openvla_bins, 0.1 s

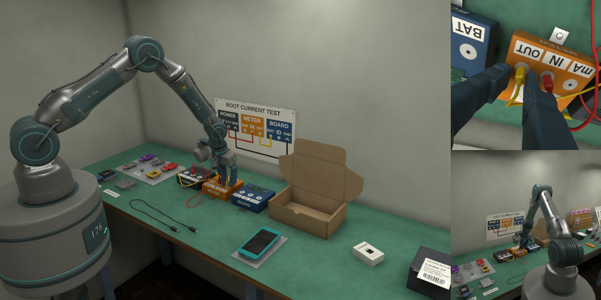R 4 127 1459, 17 83 53, -80 -20 57, 22. Base. Camera 1606, -6 -92 -39

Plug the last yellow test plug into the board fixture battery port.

127 126 127 128 128 128 82 128 128 128
